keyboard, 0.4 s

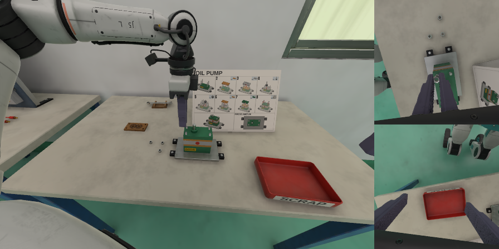R 370 156 112, -1 100 0, -92 -1 40, 128. L -14 264 351, 0 100 0, 11 0 99, 12. Base. Head 24 38. Camera 428, 0 62 78, 100 0 0

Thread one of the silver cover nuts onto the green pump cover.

L> d9 r1 q5 x12
